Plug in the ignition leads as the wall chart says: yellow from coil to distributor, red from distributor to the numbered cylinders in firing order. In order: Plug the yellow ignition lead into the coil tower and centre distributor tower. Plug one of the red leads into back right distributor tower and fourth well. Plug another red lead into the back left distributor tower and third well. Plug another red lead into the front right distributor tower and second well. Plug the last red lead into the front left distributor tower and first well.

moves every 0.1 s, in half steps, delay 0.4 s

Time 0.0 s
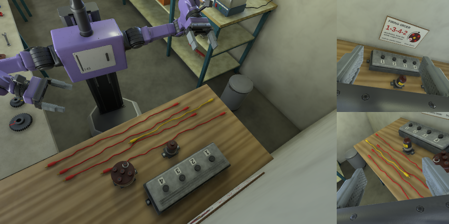C558 R411657359593538500497506400094e292669395 L548628408532531410410480461094e532674511

hold
R500496500 L500496500
R500484500e500484500 L500484500e500484500
R500466500e500466500 L500466500e500466500
R500448500e500450500 L500448500e501448498
R499438502e501444498 L499438502e502442497
R499438502e501444498 L499438502e500442496
R500444500e500448500 L500446500e501446498
R501450498e500448500 L500450500e500450500
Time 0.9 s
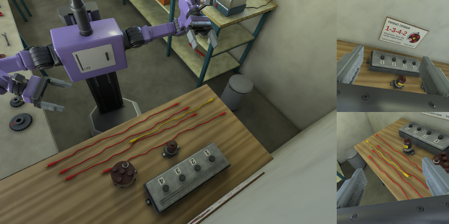C558 R412655359593538500497506400094e292666395 L548625407532531410410480461094e532672511

R500452500e500450500 L500452500e500450500
R500450500e500450500 L500450500e500450500
R500452500e500452500 L500452500e500450500
R500460500e499456502 L500460500e500458504
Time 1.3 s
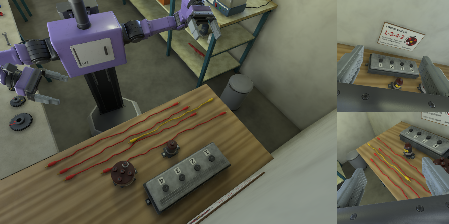C558 R411644359593538500497506400094e292656394 L548615408532531410410480461094e532662511

Re496470502 Le497474505
L500492500
hold
hold
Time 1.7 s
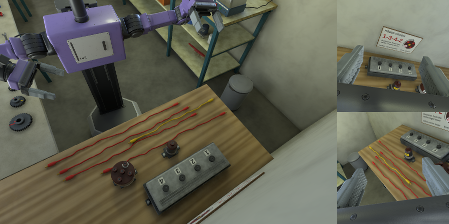C558 R411635359593538500497506400094e292648394 L548606408532531410410480461094e532653511

hold
hold
hold
B501500506
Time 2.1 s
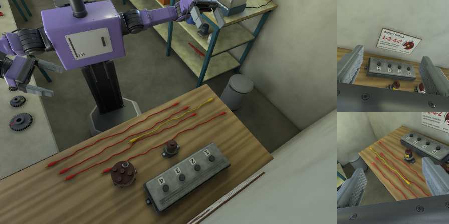C558 R412633359593538500497506400094e291644395 L548603408532531410410480461094e532650512

B502500516
B503500531
L503500502 B504500543
R504498501 B505500555
B507500564
L500500503 B508500571
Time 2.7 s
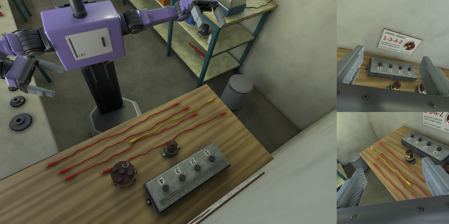C558 R412633359593538500498506400094e293644392 L549603409532531411410480460094e531650513

R502500501 B508501576
L501500501 B508501579
B508501580
B508501578
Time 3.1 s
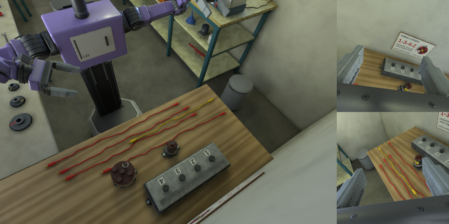C558 R432632360591538515514506401094e308644376 L558603431546531417418480447094e525650530

R500500500 B508501575
B507501568
B506500559
B505500549
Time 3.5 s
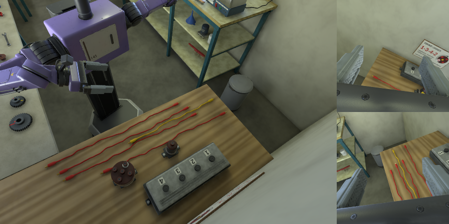C558 R459633367586538535535506407094e334644354 L566603464563531429432480430094e511650554

L496498497 B504500538
R497498499 B503500526
R497500497 B502500512
L500500496 B504500497
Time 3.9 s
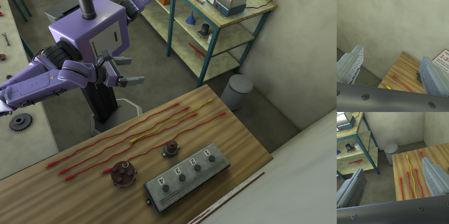C558 R479633377578538550552506415094e361644341 L567603492575531442445480419094e495650572

R497500497 B509500482
B517500466
R502502495 L505502491 B526499452
B533498440
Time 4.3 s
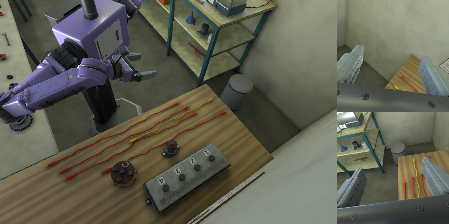C558 R489633384573538557560506420094e373644337 L565603507580531450454480414094e487650578

R503502492 B538498431
L503500492 B540497426
B542497423
B542497423
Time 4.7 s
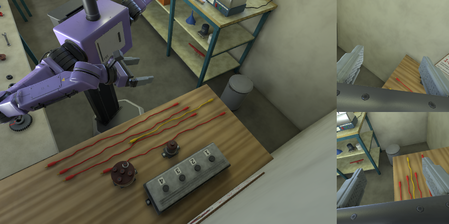C558 R487632377576538553555505417094e367644337 L570603496577531445449480417094e502650568

B541497428
B537498433
B532498443
B525499455
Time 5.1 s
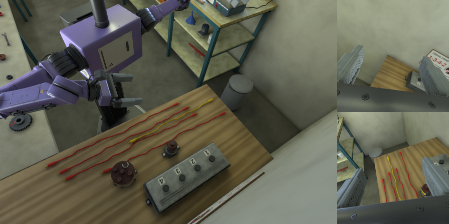C558 R481633354585538536537506407094e354644340 L587603452564531430433480429094e535649537

R498498506 B517499468
L497498510 B509499484
R502498507 L500498513
hold
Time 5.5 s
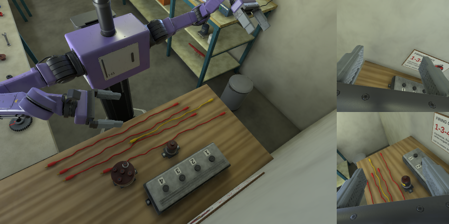C558 R468633330591538517516506401094e344644344 L594603402547532418419480445094e558649503

hold
hold
hold
B500500500 E498501
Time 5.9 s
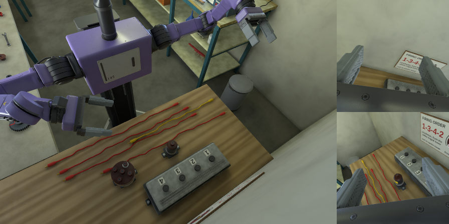C558 R464633324592538511510506401094e340644346 L593603389542532415416480450094e564649491

E487504
E474509
E469510
hold
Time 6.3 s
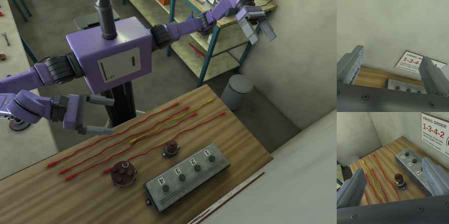C558 R464633325592538511510506401094e341644345 L594603390542531415416480450094e564650491

hold
hold
hold
hold
